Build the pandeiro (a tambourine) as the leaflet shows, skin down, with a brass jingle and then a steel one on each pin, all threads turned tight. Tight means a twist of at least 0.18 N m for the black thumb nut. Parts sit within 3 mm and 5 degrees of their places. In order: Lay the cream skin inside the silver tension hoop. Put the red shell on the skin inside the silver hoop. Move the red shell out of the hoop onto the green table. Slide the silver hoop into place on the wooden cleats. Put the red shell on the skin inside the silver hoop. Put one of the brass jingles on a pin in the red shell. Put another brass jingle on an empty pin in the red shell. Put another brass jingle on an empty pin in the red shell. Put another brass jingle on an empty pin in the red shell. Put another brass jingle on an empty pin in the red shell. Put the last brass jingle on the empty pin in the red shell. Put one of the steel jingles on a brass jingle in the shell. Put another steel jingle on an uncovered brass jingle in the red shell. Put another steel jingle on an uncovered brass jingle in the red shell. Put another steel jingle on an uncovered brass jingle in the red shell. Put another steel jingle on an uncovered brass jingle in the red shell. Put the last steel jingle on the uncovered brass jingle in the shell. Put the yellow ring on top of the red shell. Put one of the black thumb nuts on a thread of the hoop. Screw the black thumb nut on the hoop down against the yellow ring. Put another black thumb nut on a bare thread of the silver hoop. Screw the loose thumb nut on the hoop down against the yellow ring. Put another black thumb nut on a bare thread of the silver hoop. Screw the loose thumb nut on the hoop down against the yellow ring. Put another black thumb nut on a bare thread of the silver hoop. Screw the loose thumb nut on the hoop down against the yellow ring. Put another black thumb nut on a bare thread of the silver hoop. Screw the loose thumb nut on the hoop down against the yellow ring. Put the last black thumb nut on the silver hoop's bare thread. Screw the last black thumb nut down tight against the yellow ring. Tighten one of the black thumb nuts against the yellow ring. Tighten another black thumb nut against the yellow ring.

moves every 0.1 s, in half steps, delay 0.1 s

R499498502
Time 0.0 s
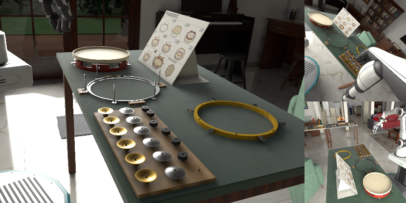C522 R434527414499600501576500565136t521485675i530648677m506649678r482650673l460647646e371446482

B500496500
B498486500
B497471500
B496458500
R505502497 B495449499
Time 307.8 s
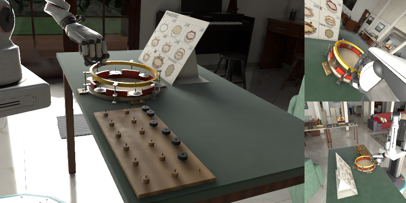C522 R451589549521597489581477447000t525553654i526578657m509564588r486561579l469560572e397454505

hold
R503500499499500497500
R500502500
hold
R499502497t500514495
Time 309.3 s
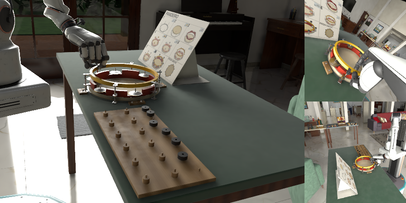C522 R451591549523596488581474447000t525553654i526578657m509564588r486561579l469560572e397456508

R501500498
R501500496503500499500
R501502496
R501500498
R500500500
R500500500
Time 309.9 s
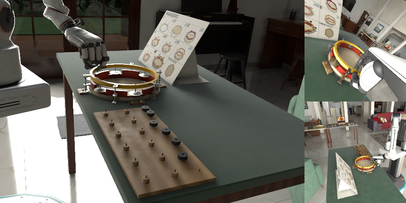C522 R451592549523597489581474447000t525553654i526578657m509564588r486561579l469560572e397456508

R499502497
R499502496499500497500
R501502496
R503502499
R503502499
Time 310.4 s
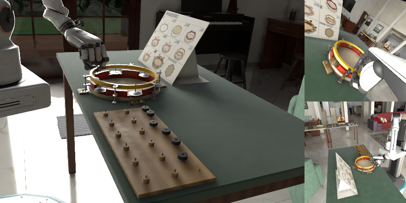C522 R451593549524596488580473447000t525553654i526578657m509564588r486561579l469560572e397456510

R501502498
R499502497
R499502497499500497500
R499502497
R501502498
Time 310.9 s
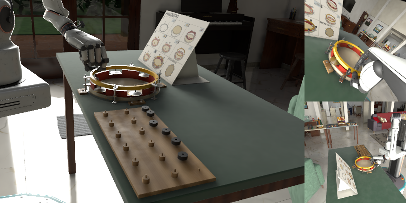C522 R451594549525596488580473447000t525553654i526578657m509564588r486561579l469560572e397457511

R501502498
R501502498
R501502498499500497500
R501502498i505479485
hold
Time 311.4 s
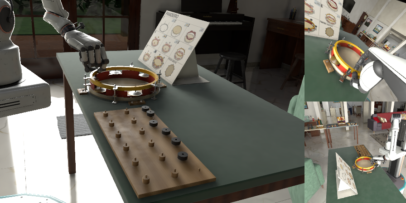C522 R451595549525596487580472447000t525553654i526578657m509564588r486561579l469560572e397458512

R501498498
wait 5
R501498496500500500500t500509497i503486491
Rt500502499i501496498
Rt500499500i500501500
Rt500499500i500501500
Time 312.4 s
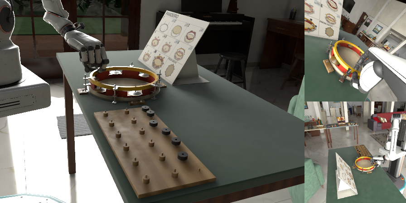C522 R451595549525596487580472447000t525552654i526580658m509564588r486561579l469560572e397458512

Rt500498500i500501499
Rt500498500i500502499
Rt500493500i499508499m500499504r500499502l500499502
Rt500486500i498515499m500498509r500495505l501496504
Rt499487501m500497511r500499507l500498506
Rt499494500i499507500m500499510r500499505l502497506
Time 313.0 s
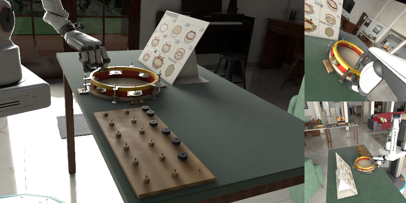C522 R451595549525596487580472447017t524539655i524594656m509561597r486558584l469556576e397458512

Rm500500508r500502507l501499508
Rm500501505
Rr500500503
R501496498r500499502l500500502
R501492498m500500501
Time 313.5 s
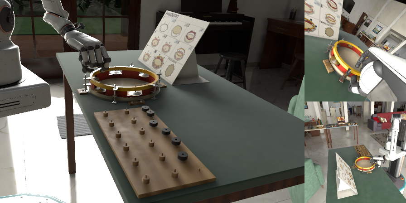C522 R451595549525596487580472447019t523538654i524595656m509562605r486559591l469555584e397458512

R501478496r500499502
R506462494l501500500
R517446484502498501500r500499502
R535442469501496503500
R559456451503494505500
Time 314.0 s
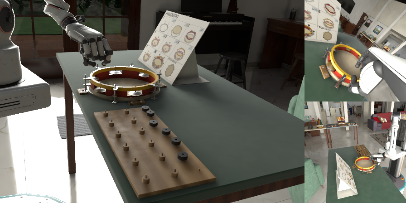C522 R455584546524596488581473448019t524538654i524595656m509561605r486557594l470555585e398452501

R581472435504492508500
R590486427504490508500
R589494423504488508500
R586498420503486509500
R579498414503486509500
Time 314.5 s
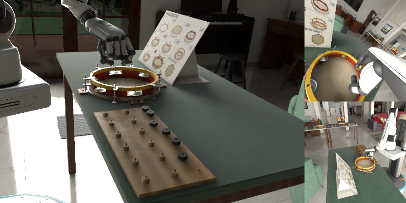C522 R478581527515599494589484457019t524538654i524595656m509561605r486557594l470555585e402445481

R575498406504486508500
R566498401504488508500
R557498398501488509500
R550498394501488509500
R544502392500488506500
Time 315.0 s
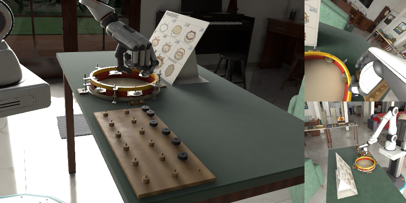C522 R495581500503600499595497468019t524538654i524595656m509561605r486557594l470555585e399443468

R538510397501490504500
R532528416499494504500
R524544436499496502500
R514554462
R505552483
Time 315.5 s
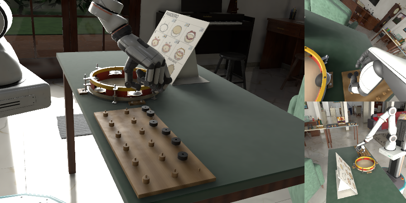C522 R502590480499600501597502475019t524538654i524595656m509561605r486557594l470555585e407444466

R502544494
R500530500
R497514501
hold
hold
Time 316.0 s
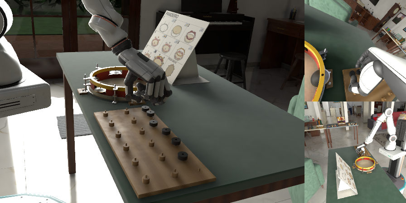C522 R502597479500600501597501475019t524538654i524595656m509561605r486557594l470555585e414446468

hold
hold
R498500499
hold
R498500499
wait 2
R499508502
R499516502497500501500
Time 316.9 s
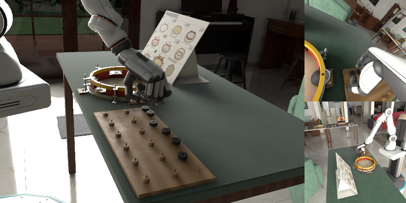C522 R502598479500600500597500475019t524538654i524595656m509561605r486557594l470555585e415446468

R497522501
R498522499
R498520499
R500514500
hold
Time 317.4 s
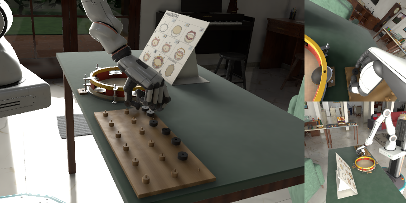C522 R502603480499600499597501475019t524538654i524595656m509561605r486557594l470555585e421448470

hold
R498500499
hold
Rt501502500i500498500
Rt501505500i501496500
hold
Ri500496500
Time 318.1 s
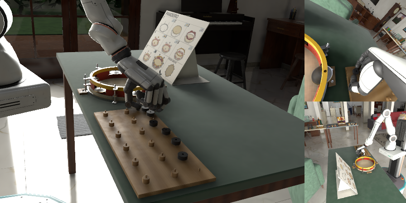C522 R502603480499600499597501475013t524542654i525592656m509561605r486557594l470555585e421448470

Ri500496500
Rt500501500i500496501
Rt500502500i501496501
Rt500503500i501496500
Rt500500499i500499499r500500499
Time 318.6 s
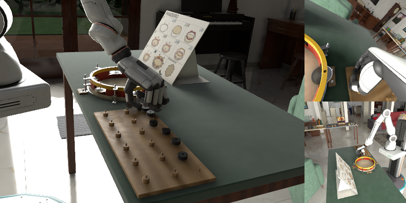C522 R502603479499600499597501475009t525544655i525588657m509561605r486557594l470555585e421448470

Rt500504498i500496498m500500497r500500497l500501498
Rt501507497i501493497m500499495r500500496l501500496
Rt501508497i501493497r500500496l501501496
R500496500t500509497i501492497m500500495r500500496l501501496
R500484500m500500495r500500496l501501496
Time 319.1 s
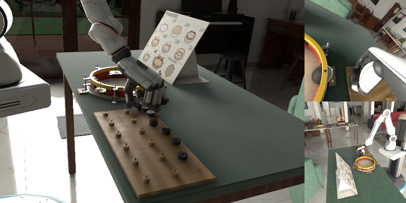C522 R502603480499600499597501475007t525545654i525586656m509561600r486557589l470556580e421448470

R500466500t500508498r500500496
R498446499m500500496r500501496l500501497
R501430504m500500496r499501496l500501497
R506426521500496500500
R509426538500490500500m500501496r499501496l500501497
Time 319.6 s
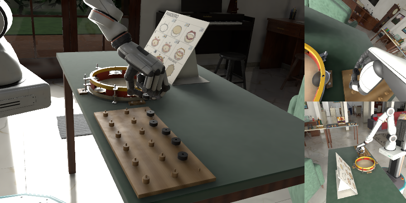C522 R503588481500600499597500475007t525546654i525586656m509561593r486558583l470558575e406444467

R514444563499486502500
R521466588499484502500
R524488598499484502500m500502498r500502499l500501499
R521500588502486501500
R517510574502490501500
